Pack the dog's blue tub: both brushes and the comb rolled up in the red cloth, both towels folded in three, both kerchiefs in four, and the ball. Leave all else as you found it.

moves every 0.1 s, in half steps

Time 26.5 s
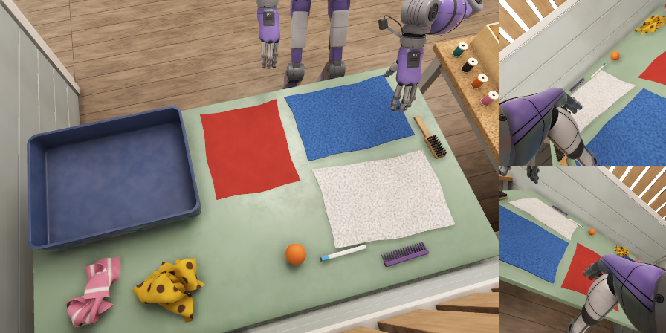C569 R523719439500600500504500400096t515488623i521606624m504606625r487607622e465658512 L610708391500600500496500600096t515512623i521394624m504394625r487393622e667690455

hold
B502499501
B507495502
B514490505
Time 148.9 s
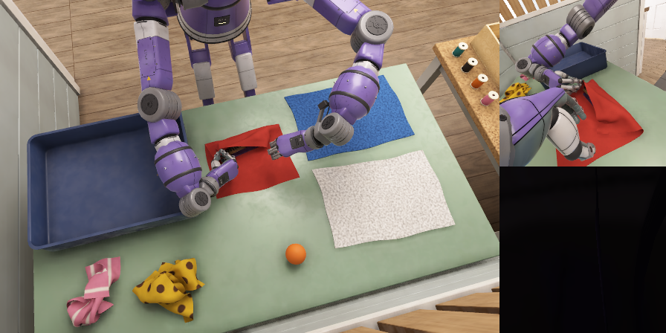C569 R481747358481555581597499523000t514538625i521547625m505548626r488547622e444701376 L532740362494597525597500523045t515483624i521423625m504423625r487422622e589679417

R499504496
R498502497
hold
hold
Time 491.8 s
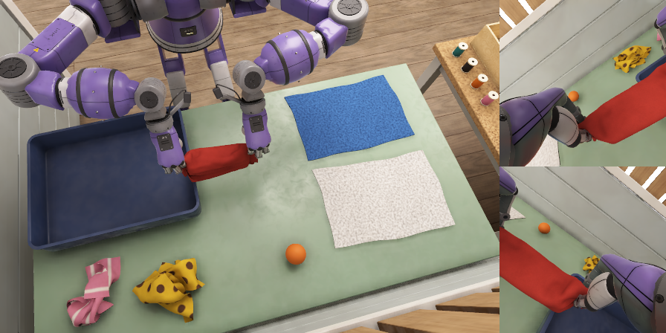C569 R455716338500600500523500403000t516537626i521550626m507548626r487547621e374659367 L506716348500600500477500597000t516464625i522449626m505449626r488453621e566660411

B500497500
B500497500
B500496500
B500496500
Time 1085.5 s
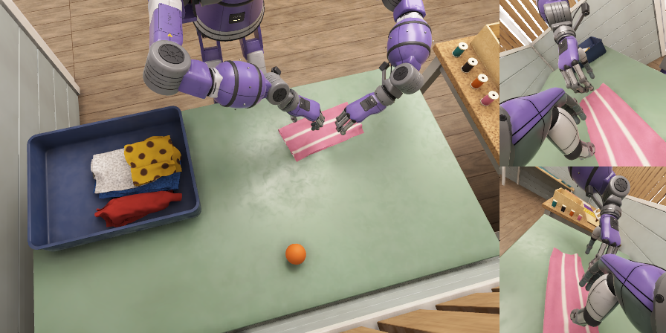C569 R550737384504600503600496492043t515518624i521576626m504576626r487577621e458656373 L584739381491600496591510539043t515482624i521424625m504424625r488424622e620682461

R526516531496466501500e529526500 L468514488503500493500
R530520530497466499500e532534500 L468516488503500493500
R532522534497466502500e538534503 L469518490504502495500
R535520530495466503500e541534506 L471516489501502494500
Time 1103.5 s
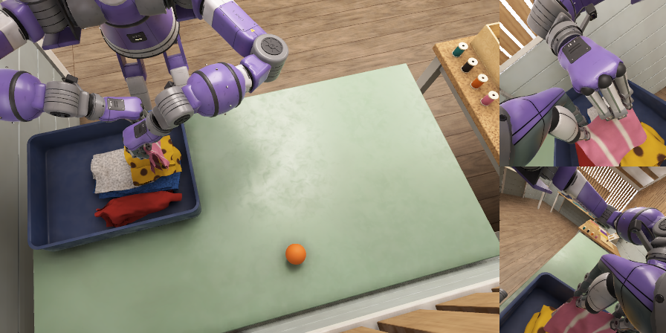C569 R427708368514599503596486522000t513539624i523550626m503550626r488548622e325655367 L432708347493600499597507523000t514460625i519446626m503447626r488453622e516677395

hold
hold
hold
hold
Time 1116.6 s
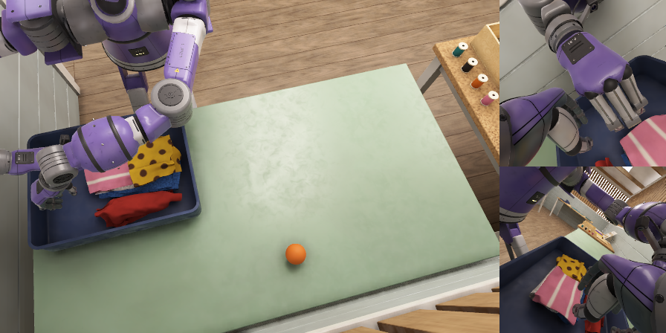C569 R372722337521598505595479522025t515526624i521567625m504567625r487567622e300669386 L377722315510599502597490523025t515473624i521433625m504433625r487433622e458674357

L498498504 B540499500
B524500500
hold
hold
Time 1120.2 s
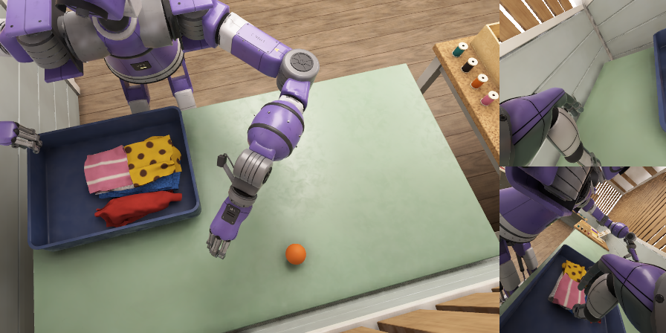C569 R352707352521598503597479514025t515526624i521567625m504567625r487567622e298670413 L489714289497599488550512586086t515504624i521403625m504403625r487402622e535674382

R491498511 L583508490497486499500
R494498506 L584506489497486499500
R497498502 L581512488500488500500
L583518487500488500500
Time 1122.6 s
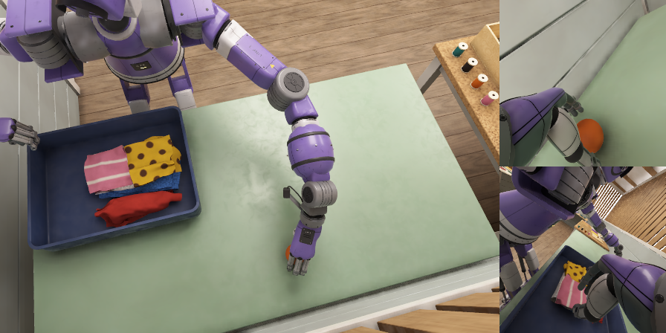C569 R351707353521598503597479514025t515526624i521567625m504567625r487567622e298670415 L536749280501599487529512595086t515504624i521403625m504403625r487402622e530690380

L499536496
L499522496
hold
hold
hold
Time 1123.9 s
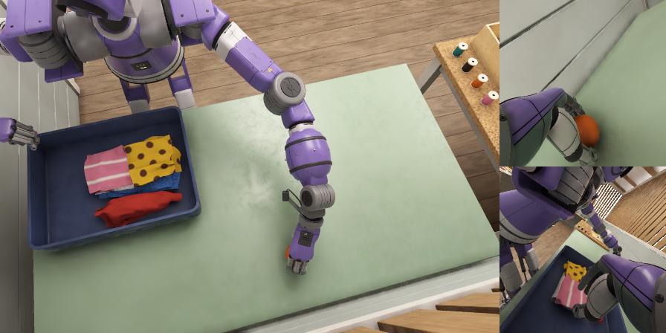C569 R351707353521598503597479514025t515526624i521567625m504567625r487567622e298670415 L536752280501599487529513595061t515491624i521415625m504415625r487412622e528692378

Lt500495500i500505500m500505500r500504500
Lt500496500i500505500m500505500r500505500
Lt500501500i500505500m500505500r500505500
Lt500496500i500502500m500501500r500508500
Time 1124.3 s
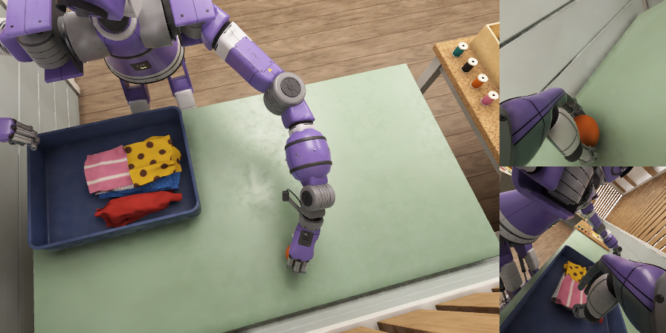C569 R351707353521598503597479514025t515526624i521567625m504567625r487567622e298670415 L536752280501599487529513595056t515490624i521420625m504419625r487418622e528692378

Lt500488500i500504500m500501500
Lt501481498i500506499m500502499
Lt501482498i500508499m500504499
Lt501483498i499511499m500507499r500502500
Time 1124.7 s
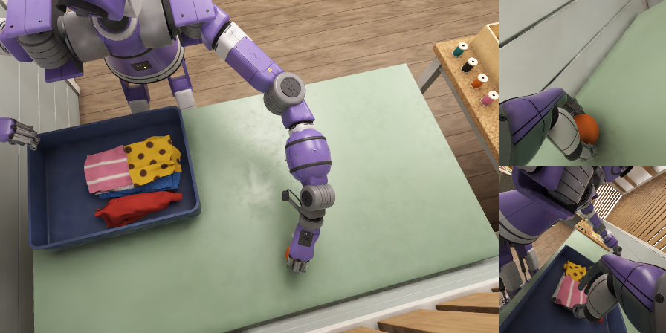C569 R351707353521598503597479514025t515526624i521567625m504567625r487567622e298670415 L536752280501599487529513595052t516486624i521419625m504418625r487423622e528692378

Li499512499m500508499r500503500
hold
Lt500483497
hold
hold
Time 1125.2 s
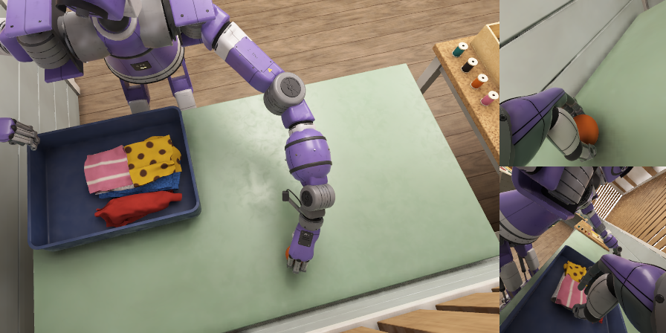C569 R351707353521598503597479514025t515526624i521567625m504567625r487567622e298670415 L536752280501599487529513595051t515486624i521420625m504419625r487425622e528692378

hold
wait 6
L500476500e510482508
L498452501e519470514
L497442502e520466515
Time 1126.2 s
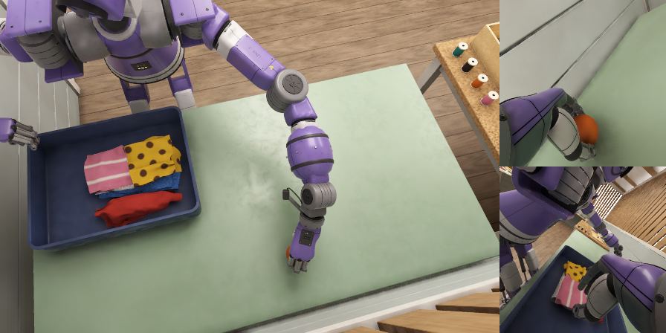C569 R351707353521598503597479514025t515526624i521567625m504567625r487567622e298670415 L536747280501599486529513595051t515486624i521420625m504419625r487425622e530689379

L496444505
L495442503
L492444506
L482442510
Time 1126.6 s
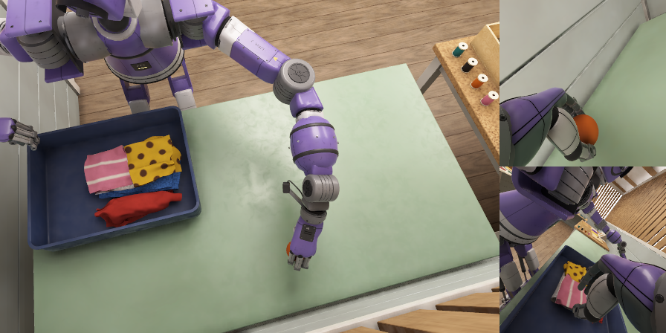C569 R351707353521598503597479514025t515526624i521567625m504567625r487567622e298670415 L535735281501599487529513595051t515486624i521420625m504419625r487425622e534683382

L469440511500502500500
L451444514501506502500
L438456515504510502500
L426462516504512502500
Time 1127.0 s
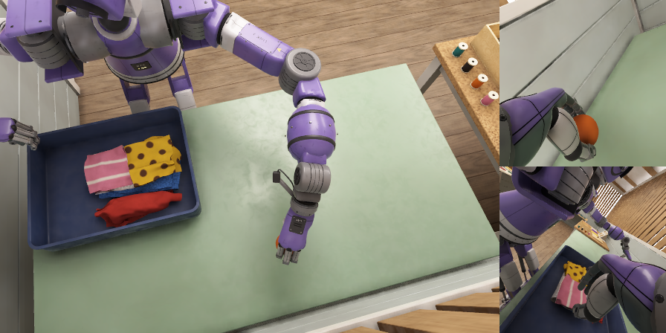C569 R351707354521598503597479514025t515526624i521567625m504567625r487567622e298670414 L525723284500599487533512594051t515486624i521420625m504419625r487425622e537678385

L422468517504512502500
L422472517504512502500e502482499
L419474516504512502500
L419478516504512502500
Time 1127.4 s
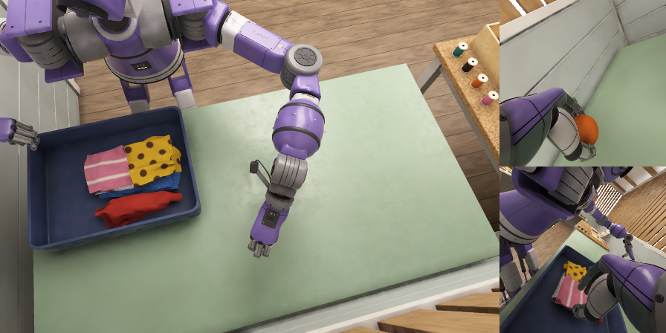C569 R351707354520598503597479514025t515526624i521567625m504567625r487567622e298670414 L508717288498599490541510591051t515486624i521420625m504419625r487425622e537674385

L419482516504512502500
L420484518502510503500
L417484517501510502500
L417488517503510501500e488488479
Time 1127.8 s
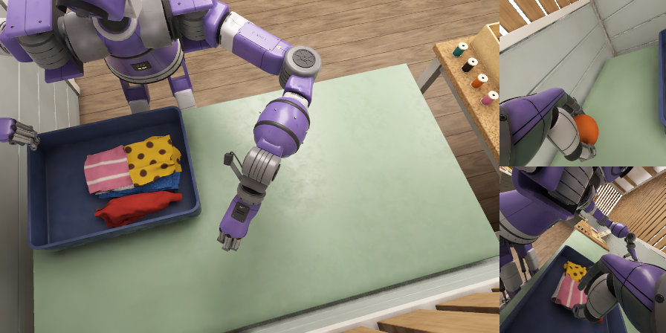C569 R351707354520598503597479514025t515526624i521567625m504567625r487567622e298670414 L490713291496600492548509587051t515486624i521420625m504419625r487425622e536674383

L417490517503512501500
L417492517501512502500
L417492517501510502500
L417492517500510500500
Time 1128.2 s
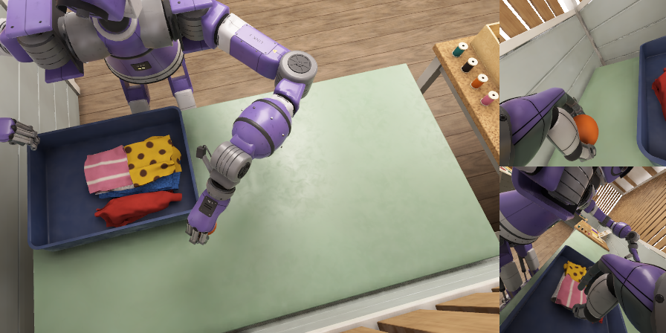C569 R351707354520598503597479514025t515526624i521567625m504567625r487567622e298670414 L471711296495600494555508583051t515485624i521420625m504419625r487425622e532672377

L419492516500510500500
L417494517503510501500e473490467
L416494518503510501500
L416496518500510500500
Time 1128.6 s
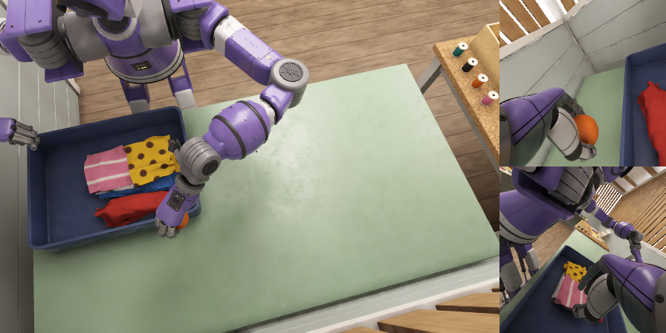C569 R351707353520598503597479514025t515526624i521567625m504567625r487567622e298670414 L453710299495600495561507579051t515485624i521420625m504419625r487425622e526671370

L417498517500508500500
L417498517500508500500
L422498517500508500500
L451498509500506500500e473492477
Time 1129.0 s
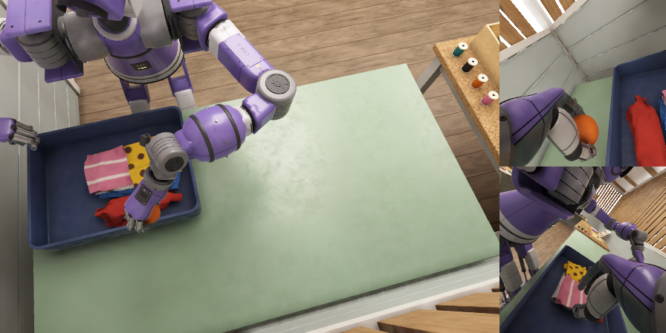C569 R351707353520598503597479514025t515526624i521567625m504567625r487567622e298670414 L435710303495600495566507575051t515485624i521420625m504419625r487425622e518671362

L485498503
hold
hold
hold
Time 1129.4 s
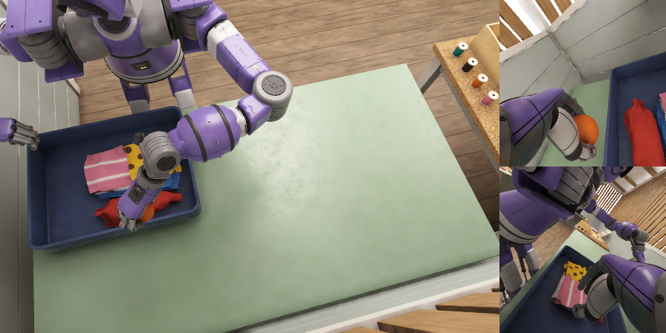C569 R351707353520598503597479514025t515526624i521567625m504567625r487567622e298670415 L433709304495600496566507574051t515485624i521420625m504419625r487425622e517670362

hold
R497496507t500494500i500507500m500507500r500506500 L465502502
R495492511t500488500i500512500m500512500r500512500 L431502505500498500500
R492490513t500484500i500516500m500516500r500513500 L415502507
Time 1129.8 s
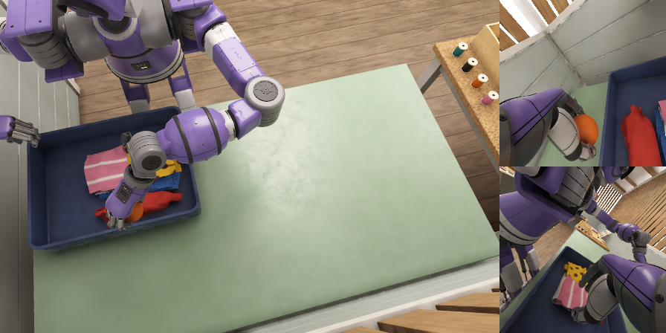C569 R350706355520598503597479514043t515518624i521576625m504576625r487576622e299670416 L424710304495600496566507575051t515486624i521420625m504419625r487425622e512670358

R492490513499498498500t500483500i500517500m500517500r500516500 L418502507
R495490513t500482500i500517500m500517500r500518500 L420506506502498499500e437494468
R496490512500498500500t500482500i500517500m500517500r500517499 L422508507e434494470
R493490512t501483499i500513500m500516500r500515500 L418510507e428498472
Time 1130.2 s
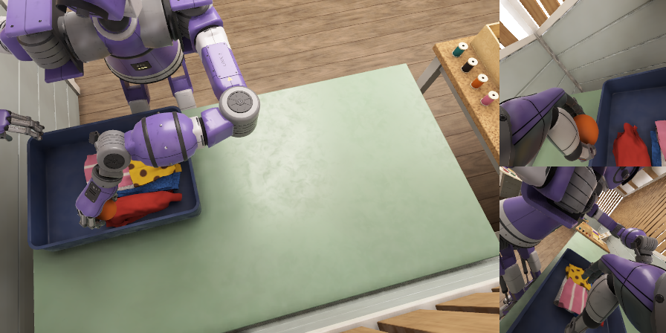C569 R349704358521598503596479516089t515495625i521599626m504598625r487598622e299670419 L406711306496600497565505576051t515486624i521420625m504419625r487425622e497669351

R493490512502498499500i500508499m500511500r500509500 L421510508
R495490513i500505499r500507500 L419512509500498500500
R495492513499498498500 L424516508
R493492514499498498500 L426518509
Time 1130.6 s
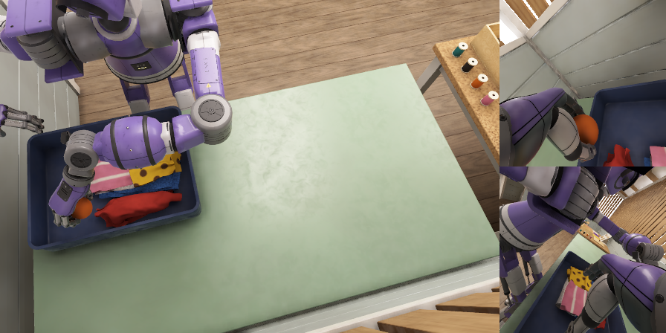C569 R348702361522598503596478517096t516488623i521605624m504606625r487607622e300671421 L389714308496600497564505576051t515486624i521420625m504419625r487425622e482671347

R495490513 L429520509498498501500
R495490511502498499500 L435526508e439506495
R495492511 L442530508500498500500e444508499
R495494511499498498500 L450536508
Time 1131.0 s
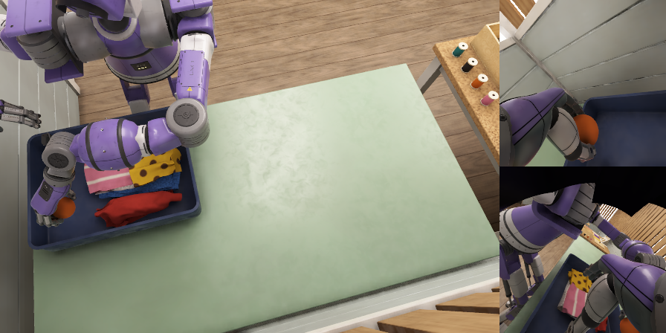C569 R346700363522597503596477518096t516488623i521605625m504606625r487607622e300671423 L375720310496600497563504577051t515486624i521420625m504419625r487425622e468673346

R495494511 L455540509498498501500
R496494508 L460546508
R497494507501500497500 L463546506
R498496504 L475548505
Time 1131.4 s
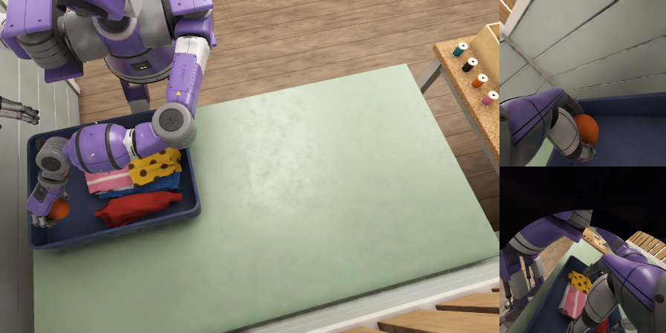C569 R346698365524597503595476519096t516488623i521605625m504606625r487607622e301671425 L366731311496600497563505578051t515486624i521420625m504419625r487425622e459679347

L486548505e485546510
L494542502e492546510
L497538502e495542511
L498536501e496540512
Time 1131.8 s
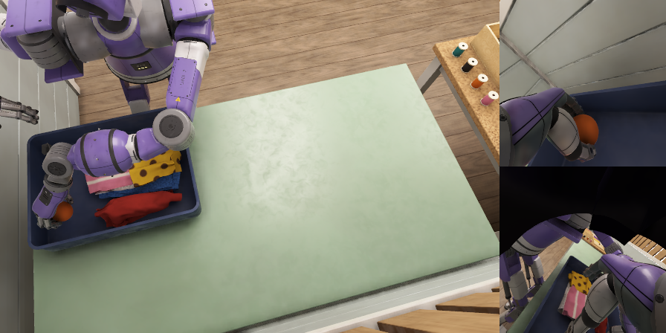C569 R346698365524597503595476519096t516488623i521605625m504606625r487607622e301671425 L365740312496600497563505578051t515486624i521420625m504419625r487425622e457688349

L498536501e495534511
L498536501e497528509
L499536503e496532512
L500534500e496536515
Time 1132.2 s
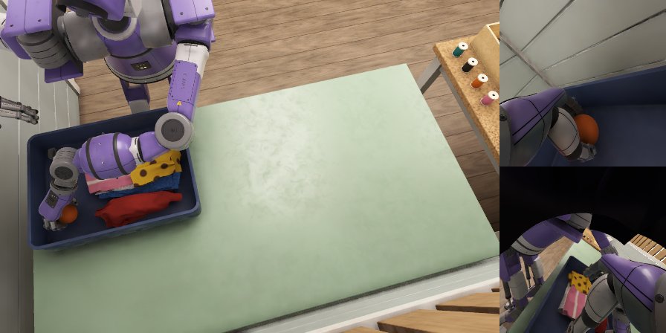C569 R346698365524597503595476519096t516488623i521605625m504606625r487607622e301671425 L365748312496600496563505578051t515486624i521420625m504419625r487425622e456695352

L500534500e495530513
L500520500
hold
hold
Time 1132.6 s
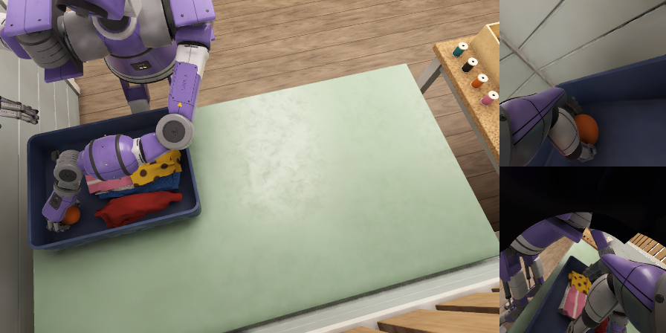C569 R346698365524597503595476519096t516488623i521605625m504606625r487607622e301671425 L365751312496600496563505578051t515486624i521420625m504419625r487425622e455699354

R500500500 L500502500
hold
hold
hold
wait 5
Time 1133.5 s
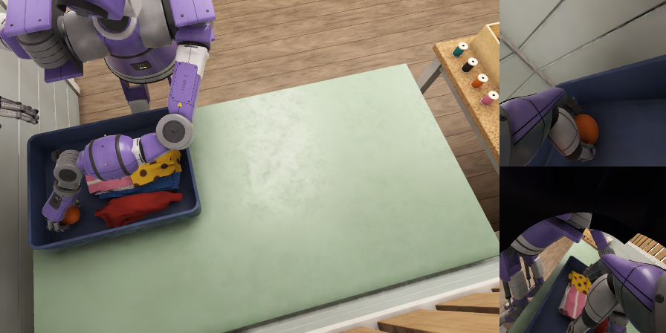C569 R346698365524597503595476519096t516488623i521605625m504606625r487607622e301671425 L365751312496600496563506578051t515485624i521420625m504419625r487425622e455699354

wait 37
Lt499484498m501506499
hold
hold
R504504495501500502500 Lt500485498i500509499
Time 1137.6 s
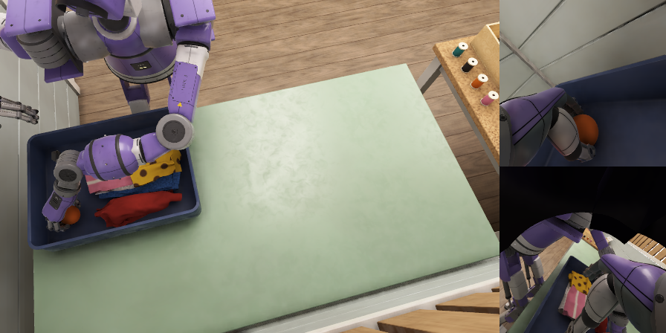C569 R346698365524597503595476519096t516488623i521605625m504606625r487607622e301671425 L365751312496600496563506578051t514486624i521420625m504419625r487425622e455699354

R508508490501502504500 Lt500493500i500504500m500503500
R508510487 Lt501500500i500499500m500499500
R507508488499504503500 L500500500t500501500r500499500
R505508487501504504500 Lt500501500i500498500m500498500r500498500
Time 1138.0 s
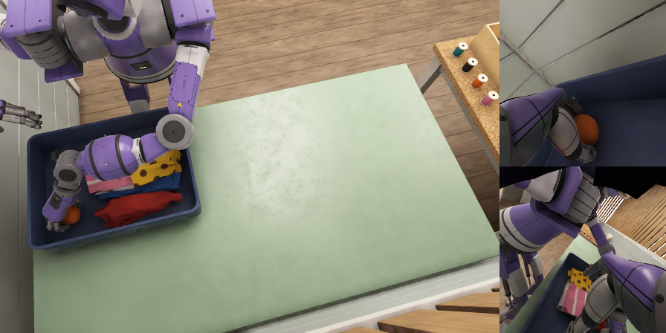C569 R347700362521598503596479516096t516488623i521605625m504606625r487607622e300670424 L365751312496600496563505578055t514488624i521419625m504418625r487425622e455699354

R508510487501504504500 L500498500t500501500i500498500m500498500r500497500
R508510487499504503500 Lt500503500i500496500m500496500r500495500
R508508487499504503500 Lt500510500i500491500m500491500r500485500
R508508487501504504500 L500498500t500510500i500491500m500491500r500485500
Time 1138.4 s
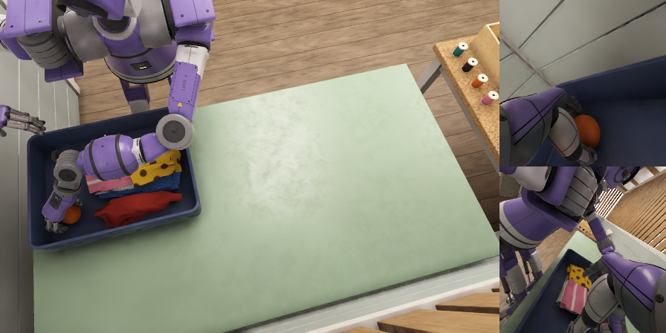C569 R349702360518598503597481514096t516488623i521605625m504606625r487607622e300669421 L365751312496600496563505578069t514495625i521411626m504410625r487414622e455699353

R508508490 Lm500495500
R504506495498502501500 Lt501502500
R501502497
hold
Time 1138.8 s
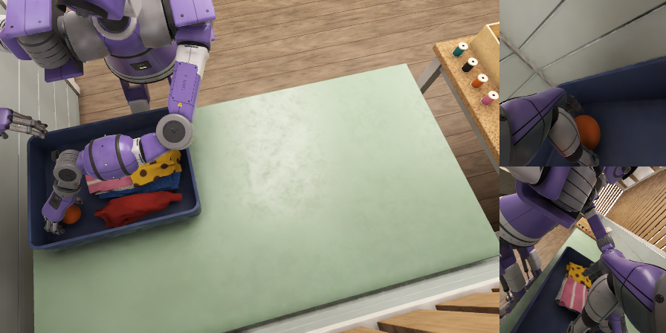C569 R349703358517598502598482512096t516488623i521605625m504606625r487607622e300669420 L365751312496600496563505578076t515499625i521408626m504407625r487407622e455699353

hold
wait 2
R502502499 L500476500
R502506499501502502500 L500452500
R502506496 L502444499
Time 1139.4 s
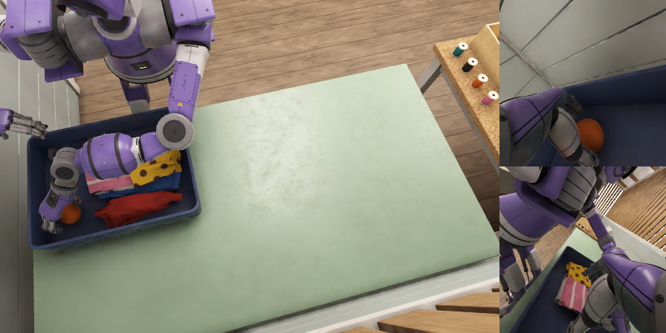C569 R350704358517599502598483512096t516488623i521605625m504606625r487607622e299669420 L365745312496600496563506578076t515499625i521408626m504408625r487407622e456696352

R502504496500502500500e500508493 L502448499
R503502493 L502446499
R503502493500504500500 L502444499
R504502492 L506440498e509450482
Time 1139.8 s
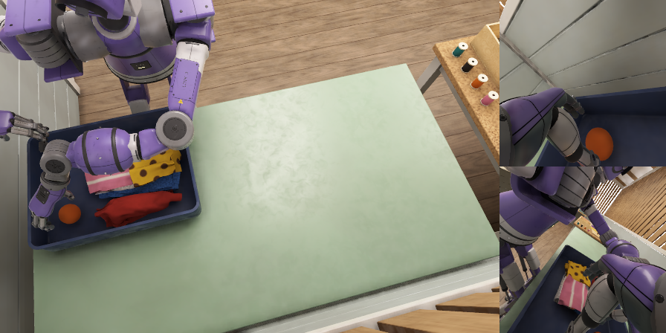C569 R350704357517599502598483510096t516488623i521605625m504606625r487607622e299670419 L365733312496600496563506578076t515499625i521408626m504408625r487407622e456691350

R505500489500504500500 L511440498e513438479
R507498486501504502500 L527436494500502500500e531434481
R508496483501504502500 L543438493500506500500e549438486
R509496482501504502500 L558442492497508499500e563438489
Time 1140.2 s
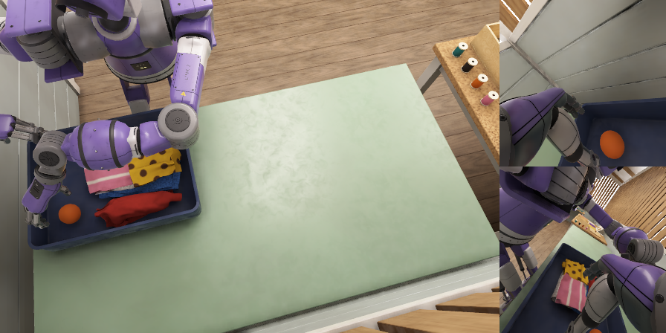C569 R352704354516599503598484507096t516488623i521605625m504606625r487607622e299670416 L371720311496600496564506576076t515499625i521408626m504408625r487407622e463677346

R508494483499504503500 L565448492498510501500e569448495
R508494483499504503500 L569452492498510501500e573472501
R508494480 L570454493497512502500e571492505
R508496480501504502500 L574460498498512501500
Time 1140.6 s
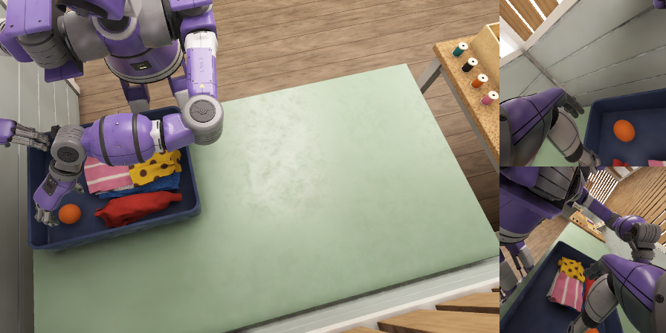C569 R353703350515599502599485504096t516488623i521605625m504606625r487607622e298669412 L385709309494600493570509571076t515499625i521408626m504408625r487407622e479670346

R508494483499504503500 L575460500498512501500
R506494484498504501500 L574462506497512502500
R506494484 L574466510497512502500
R506492484500504500500 L577468513496514501500
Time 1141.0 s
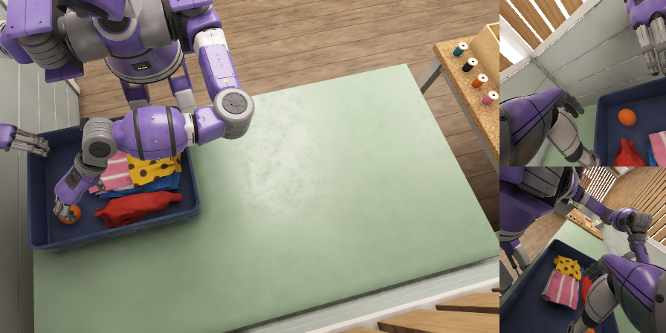C569 R355702346514599502599486502096t516488623i521605625m504606625r487607622e298669408 L402701310492599491576512564076t515499625i521408626m504408625r487407622e496669350

R506492484 L578470515496514501500e576490533
R506494484500502500500 L576474516497514502500e571492537
R504494485500504500500 L578476515497516502500
R505492487 L579478517497518502500
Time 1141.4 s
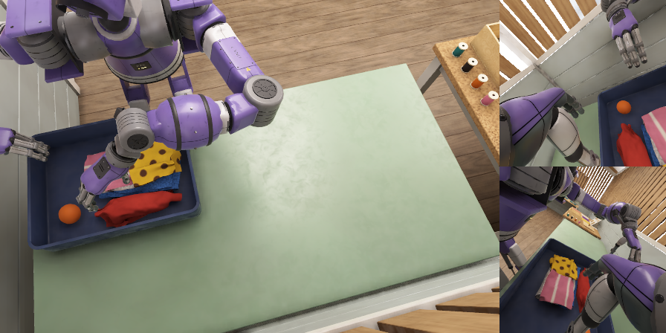C569 R356700343514599502599486499096t516488623i521605625m504606625r487607622e297668405 L419694313489599488582516554076t515499625i521408626m504408625r487407622e512668358

R505492487501502502500 L582482517495518503500
R504492488 L583486519495516503500
R504492488500502500500 L576490516497516502500
L547494509498510501500
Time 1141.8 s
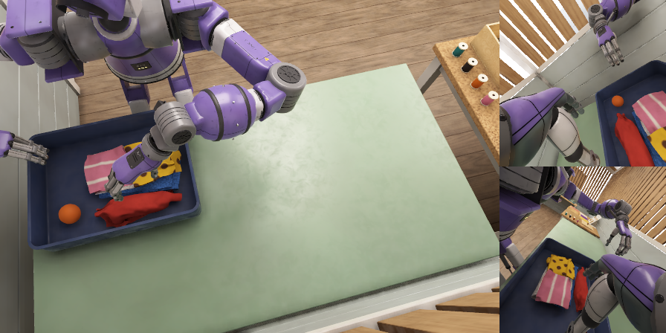C569 R357698340513599502599487498096t516488623i521605625m504606625r487607622e297668401 L436691317485598486588520543076t515499625i521408626m504408625r487407622e525671369

L514498503500504500500
L500500500
hold
hold
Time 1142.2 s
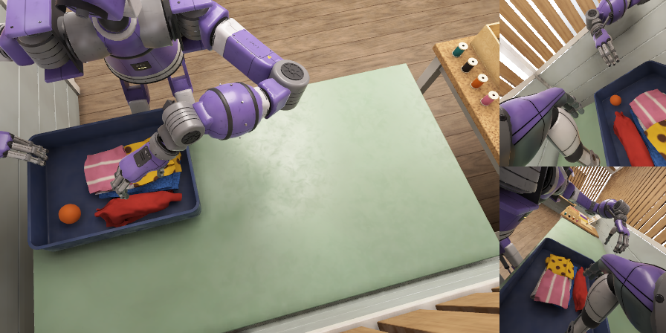C569 R357698339514599502599487497096t516488623i521605625m504606625r487607622e297668401 L438691318485598486589520541076t515499625i521408626m504408625r487407622e527671371

hold
hold
hold
hold
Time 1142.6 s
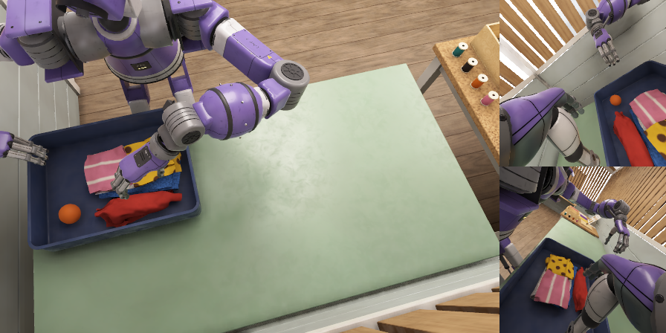C569 R357698340514599502599487497096t516488623i521605625m504606625r487607622e297668401 L438691318485598486589520541076t515499625i521408626m504408625r487407622e527671371

hold
hold
hold
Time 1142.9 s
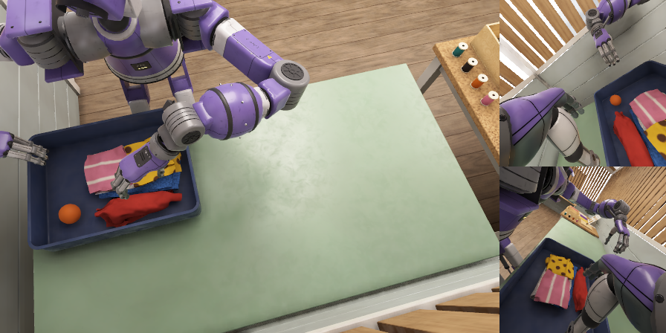C569 R357698340513599502599487497096t516488623i521605625m504606625r487607622e297668401 L438691318485598486589520541076t515499625i521408626m504408625r487407622e527671371

hold
hold
hold
hold
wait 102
done
